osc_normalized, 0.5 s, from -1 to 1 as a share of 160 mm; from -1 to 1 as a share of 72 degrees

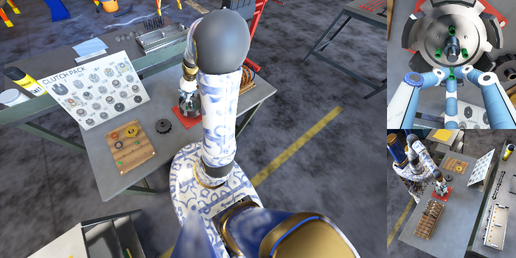R 463 -71 123, 11 10 -99, -14 99 8, 6, tips 0 -11 146, 10 6 146, -9 5 146. Base. Camera -3 122 689, 42 -21 -88, -45 -89 0

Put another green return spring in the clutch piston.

[-0.003, -0.003, -0.125, 0.000, 0.000, 0.000, 1.00, 0.000, 0.000, 0.000, 0.000, 0.000, 0.000, 0.000, 0.000, 0.000, 0.000, 0.000, 0.000]
